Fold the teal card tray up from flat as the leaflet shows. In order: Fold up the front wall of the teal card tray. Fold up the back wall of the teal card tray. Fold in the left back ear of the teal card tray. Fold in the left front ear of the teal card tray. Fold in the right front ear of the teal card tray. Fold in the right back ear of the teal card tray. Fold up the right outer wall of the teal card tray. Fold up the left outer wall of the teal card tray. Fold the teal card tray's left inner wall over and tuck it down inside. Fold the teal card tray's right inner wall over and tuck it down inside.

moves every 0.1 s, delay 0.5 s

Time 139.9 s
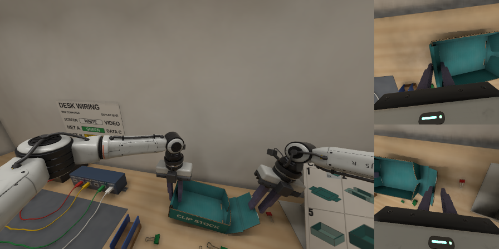C521 R560618331471596505594529484028e608533261 L484622344500600500599500483026e418544310

R497493501 L497500501
R497492501 L497500500
R498492500 L497500500
R498492500 L497500500500500500496
R499492500 L498500500
R500491500 L498500501
R503491500
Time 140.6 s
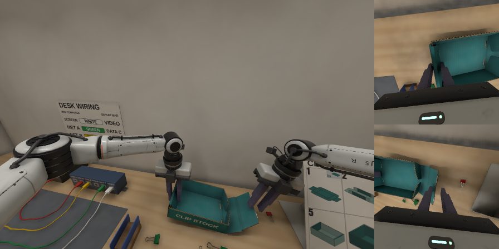C521 R559616331471596505594529485028e608532261 L483622344500600500599500483029e417544310

R504491499
hold
R500499500
hold
R500500500
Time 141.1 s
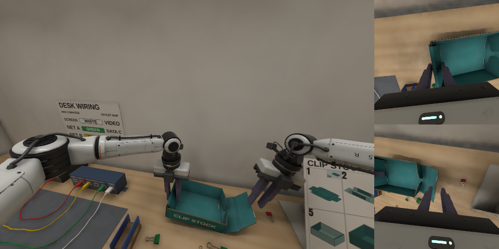C521 R559611331471596505594529485028e608530261 L482622344500600500599500483026e416544309

L500500500500500500504
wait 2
R478493495506496501472 L499504500
R456486491512492502500 L499508500500501500495
R448488493515490502500 L497513500
R448495498516490503500e495491501 L497516500e500504501
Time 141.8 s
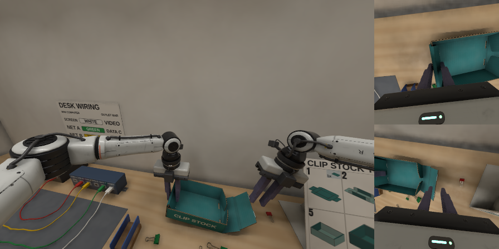C521 R559609331471596505594529485028e608529260 L482622344500600500599500483025e416544309

R447500501516490503500 L498517501
R448502502516490503500 L499514501500500500490
R448504503516489503500 L497511500500500500490
R449507505516489503500 L496511500500500500491
R449509507516490503500 L494511500
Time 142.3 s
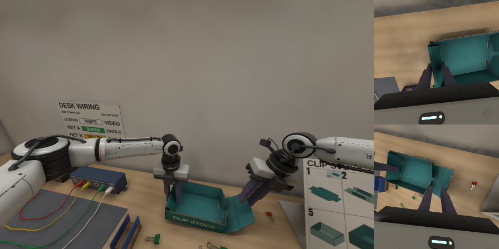C521 R544605328469594516595532499015e609526258 L481625344500600500598500482026e415546309

R449509506516490503500 L494506500
R449508505515490503500
R451508506515490503500
R456507507514491503500e483534518
R461507507513492503500e486534514
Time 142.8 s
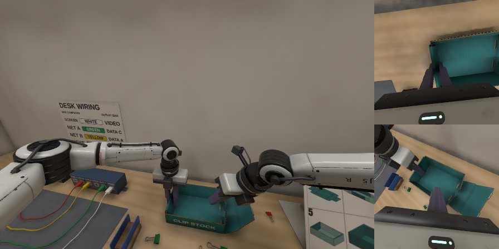C521 R515607330459583537590532528000e600523265 L480630345501600500598499482017e415548309

R468506506511494502500e487532511 L500501500500500501497
R477505506509496501500e491525507
R487502504505498501500
R495501502502499501500
hold
